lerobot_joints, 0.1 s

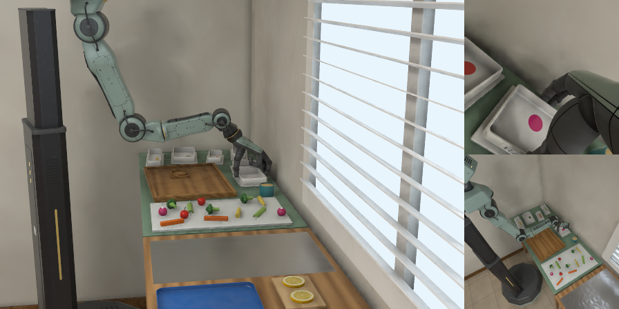R joints 23 14 87 5 -65 -9, 643 -204 39, 0 0 -100, 97 -26 0, 97, tips 20 -1 149, 30 115 150, 8 115 150, -13 49 74. Torso joints 766. Base. Camera -500 -2372 743, 43 87 -25, 90 -44 0
{"j1.pos": 23.4, "j2.pos": 14.4, "j3.pos": 87.4, "j4.pos": 5.4, "j5.pos": -65.4, "j6.pos": -9.3, "grip.pos": 84, "thumb_x.pos": 19.9, "thumb_y.pos": -0.7, "thumb_z.pos": 148.8, "index_x.pos": 30.5, "index_y.pos": 115.0, "index_z.pos": 150.0, "middle_x.pos": 8.1, "middle_y.pos": 115.3, "middle_z.pos": 149.7, "ring_x.pos": -13.1, "ring_y.pos": 48.5, "ring_z.pos": 73.8, "t1.pos": 766.4, "forward.pos": 0.0, "left.pos": 0.0, "turn_left.pos": 0.0}

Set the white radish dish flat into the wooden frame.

{"j1.pos": 22.2, "j2.pos": 12.6, "j3.pos": 95.5, "j4.pos": 4.5, "j5.pos": -71.4, "j6.pos": -7.5, "grip.pos": 71, "thumb_x.pos": 19.9, "thumb_y.pos": 15.8, "thumb_z.pos": 149.7, "index_x.pos": 30.3, "index_y.pos": 108.3, "index_z.pos": 150.9, "middle_x.pos": 7.9, "middle_y.pos": 105.7, "middle_z.pos": 149.7, "ring_x.pos": -13.2, "ring_y.pos": 48.5, "ring_z.pos": 71.8, "t1.pos": 766.6, "forward.pos": 0.0, "left.pos": 0.0, "turn_left.pos": 0.0}
